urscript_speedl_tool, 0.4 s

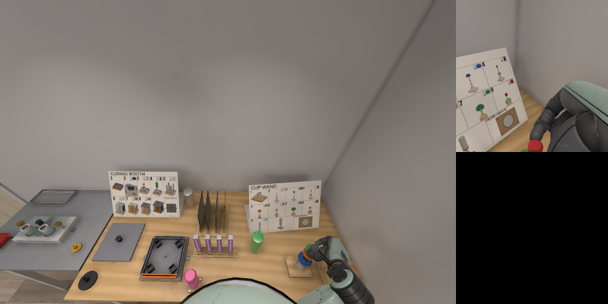R 354 724 259, -23 88 41, 86 -1 51, 6, tips 22 38 128, 24 72 131, 8 54 76, -13 51 68. Head 9 40. Camera 979, 0 64 77, 100 0 0

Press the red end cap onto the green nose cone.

speedl(in_tool([-0.010, 0.002, 0.019, -0.09, -0.02, -0.05]), a=5)
rq_move(255)
set_thumb([0.000, 0.000, 0.000])
set_index([0.000, 0.000, 0.000])
set_middle([0.000, 0.000, 0.000])
set_ring([0.000, 0.000, 0.000])
set_head([0.00, 0.00])
